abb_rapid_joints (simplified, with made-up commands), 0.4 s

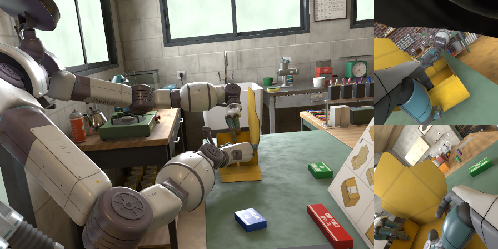R joints 71 40 -65 104 4 -22 136, 783 32 883, 24 94 -26, 96 -26 -5, 18, tips 29 30 133, 29 82 134, 9 54 92. L joints 94 31 -56 45 117 -94 -96, 843 237 865, -5 -33 -94, 24 91 -33, 10, tips 21 -38 153, 23 -82 154, 9 -54 85. Torso joints 420. Base. Camera 387 -1119 1280, 17 96 -23, 98 -20 -9
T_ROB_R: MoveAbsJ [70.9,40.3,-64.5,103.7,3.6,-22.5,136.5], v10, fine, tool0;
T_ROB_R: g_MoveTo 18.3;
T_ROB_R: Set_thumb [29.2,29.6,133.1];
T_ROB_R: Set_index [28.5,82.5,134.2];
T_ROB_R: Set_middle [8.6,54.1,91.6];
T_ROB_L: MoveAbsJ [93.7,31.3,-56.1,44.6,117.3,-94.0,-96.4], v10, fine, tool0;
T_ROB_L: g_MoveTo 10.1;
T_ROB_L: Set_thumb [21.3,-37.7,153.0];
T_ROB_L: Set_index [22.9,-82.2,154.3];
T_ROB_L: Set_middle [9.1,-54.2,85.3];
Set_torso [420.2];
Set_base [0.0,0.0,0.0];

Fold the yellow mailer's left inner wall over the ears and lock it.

T_ROB_R: MoveAbsJ [69.9,39.6,-64.3,101.7,4.0,-21.1,137.3], v40, fine, tool0;
T_ROB_R: g_MoveTo 21.0;
T_ROB_R: Set_thumb [24.7,28.9,133.6];
T_ROB_R: Set_index [25.2,86.8,134.6];
T_ROB_R: Set_middle [8.6,54.0,91.8];
T_ROB_L: MoveAbsJ [95.5,32.4,-60.1,51.2,109.9,-90.8,-90.1], v80, fine, tool0;
T_ROB_L: g_MoveTo 0.0;
T_ROB_L: Set_thumb [23.3,-56.5,146.3];
T_ROB_L: Set_index [26.2,-62.7,148.5];
T_ROB_L: Set_middle [9.3,-54.9,80.8];
Set_torso [418.6];
Set_base [0.0,-0.1,-0.1];
